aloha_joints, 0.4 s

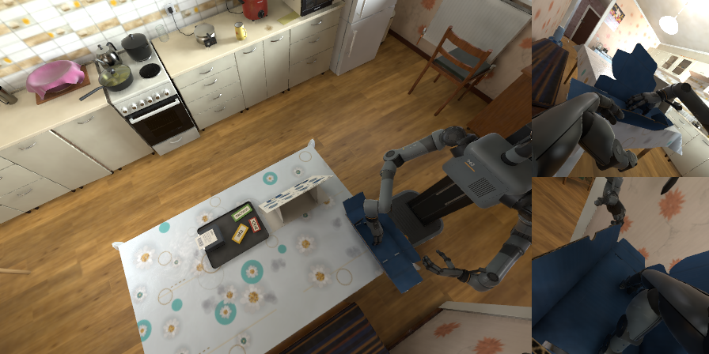R joints 39 25 -38 86 69 -72 -49, 574 -14 17, 6 1 -100, 0 100 1, 96, tips 17 -13 122, 29 106 123, 6 107 124, -18 107 121. L joints -28 22 16 118 104 -66 2, 381 230 59, -3 -97 -23, -100 3 0, 62, tips 17 -8 124, 27 -86 125, 6 -86 125, -16 -87 121. Torso joints 596. Base. Camera 1182 35 1403, -13 -43 -89, -90 42 -7
[-0.491, 0.381, 0.278, 2.052, 1.820, -1.160, 0.036, 0.65, 0.017, -0.008, 0.124, 0.027, -0.086, 0.125, 0.006, -0.086, 0.125, -0.016, -0.087, 0.121, 0.673, 0.432, -0.665, 1.495, 1.203, -1.252, -0.863, 1.00, 0.017, -0.013, 0.122, 0.029, 0.106, 0.123, 0.006, 0.107, 0.124, -0.018, 0.107, 0.121, 0.596, 0.000, 0.000, 0.000]

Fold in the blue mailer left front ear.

[-0.443, 0.321, 0.170, 2.072, 1.653, -0.969, 0.127, 0.65, 0.017, -0.007, 0.124, 0.027, -0.086, 0.125, 0.006, -0.086, 0.125, -0.016, -0.086, 0.121, 0.689, 0.419, -0.692, 1.458, 1.177, -1.257, -0.847, 1.00, 0.018, -0.012, 0.122, 0.029, 0.106, 0.123, 0.006, 0.108, 0.126, -0.018, 0.107, 0.121, 0.595, 0.000, 0.000, -0.001]
